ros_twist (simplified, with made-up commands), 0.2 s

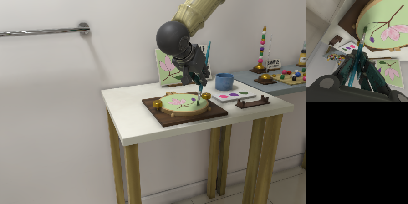R 659 -225 124, 8 -77 -64, 99 11 0, 11. Base. Camera 234 450 351, 65 -66 -37, -72 -69 -3

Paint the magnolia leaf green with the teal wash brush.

twist: {linear: {x: 0.008, y: 0.018, z: 0.000}, angular: {x: 0.00, y: 0.00, z: 0.00}}
gripper: {position: 0.000}
cmd_vel: {linear: {x: 0.000, y: 0.000}, angular: {z: 0.00}}
